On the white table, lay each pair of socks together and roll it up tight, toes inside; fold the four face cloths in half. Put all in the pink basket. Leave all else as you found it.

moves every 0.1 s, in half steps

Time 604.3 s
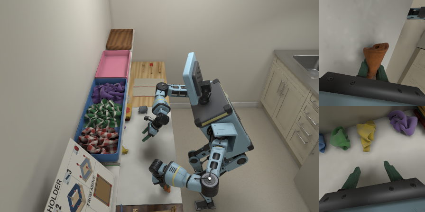C538 R473802546436577497495500600068e506754626 L513826461529596502596471504019e567765426

L487508500500500496500
L487508500500500496500
L485508499500500496500
L485508499500500496500
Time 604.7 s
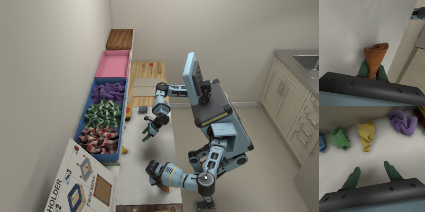C538 R473802546436577497495500600068e506754626 L510827461532595502595468505019e563765428

L485508499500500496500
L488506501499500497500
L493504501499500497500
L496502500
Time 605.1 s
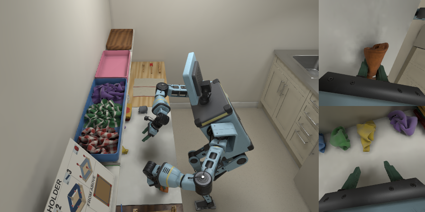C538 R473802546436577497495500600068e506754626 L508829461535594502594465505019e559766430

hold
hold
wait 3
L500502500
L498502499500500496500
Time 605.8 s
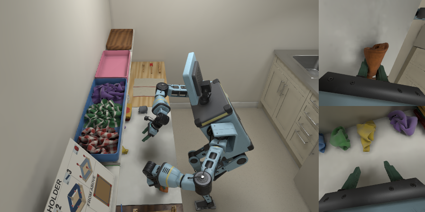C538 R473802546436577497495500600068e506754626 L508829461535594502594465505019e559766430

L497502501499500493500
L496504500499500493500
L496504500500500491500
L496504500500500491500
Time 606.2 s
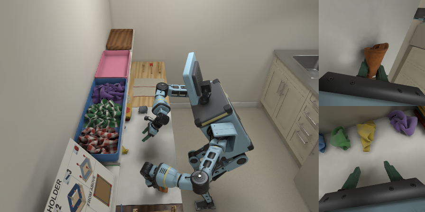C538 R473802546436577497495500600068e506754626 L507829461541591502591459505019e556767432

L497502501499500493500
L500502500
L500502500501500498500
hold
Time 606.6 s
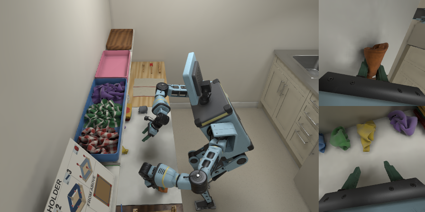C538 R473802546436577497495500600068e506754626 L506830461543590502590457504019e554767433

hold
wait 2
L500500500500500500505
hold
L500500500500500500503
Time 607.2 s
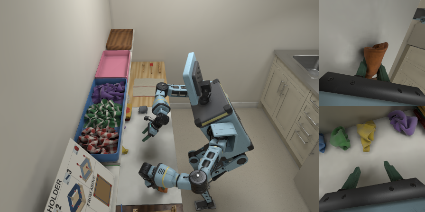C538 R473802546436577497495500600068e506754626 L506830461543590502590457504024e554768433

hold
L500500500500500500504
hold
L500500500500500500504
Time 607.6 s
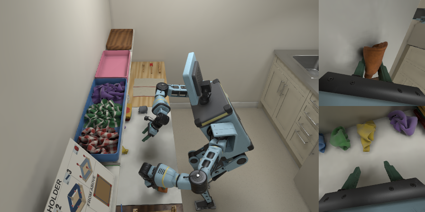C538 R473802546436577497495500600068e506754626 L506830461543590502590457504032e554768433

hold
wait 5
L500498500500500500506
L500496500500500500512
L500494500
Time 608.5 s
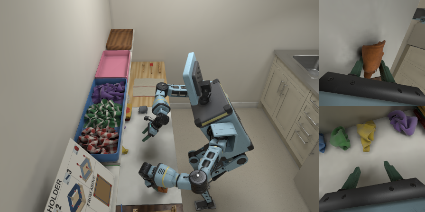C538 R473802546436577497495500600068e506754626 L506830461543590502590457504048e554767433

L500494500500500500506
L500494500
L500496500500500500506
L500496500
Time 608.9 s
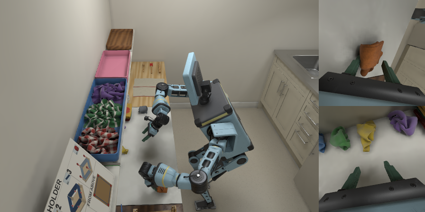C538 R473802546436577497495500600068e506754626 L506828461543590502590457504060e554767432

L500496500
hold
hold
hold
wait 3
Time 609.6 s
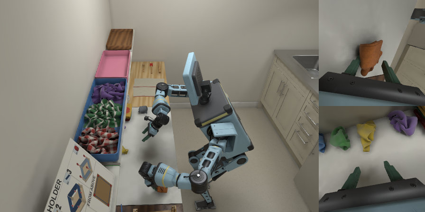C538 R473802546436577497495500600068e506754626 L506828461543590502590457504060e554767432

L494490499499500502505
L489480499499500502512
L488470498500500504500
L488464498502502508500
